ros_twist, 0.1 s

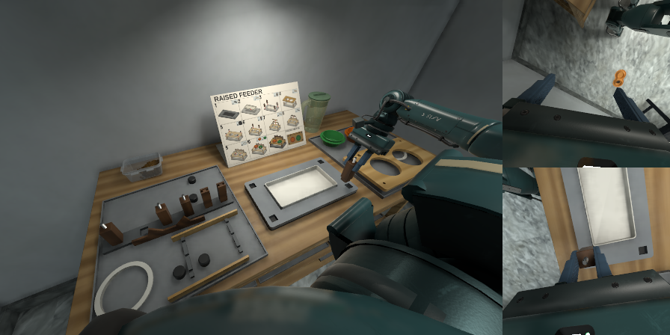R 279 -590 138, 5 35 -94, 99 -17 -1, 27. L 237 409 283, 1 0 -100, -98 -18 -1, 110. Base. Head -35 42. Camera 97 -48 540, 61 -43 -67, -58 -82 0

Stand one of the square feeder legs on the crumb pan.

right_twist: {linear: {x: -0.023, y: -0.057, z: -0.080}, angular: {x: 0.00, y: 0.00, z: 0.00}}
right_gripper: {position: 0.000}
left_twist: {linear: {x: 0.000, y: 0.000, z: 0.000}, angular: {x: 0.00, y: 0.00, z: 0.00}}
left_gripper: {position: 0.110}
cmd_vel: {linear: {x: 0.000, y: 0.000}, angular: {z: 0.00}}
head: {pan: 0.00, tilt: 0.00}
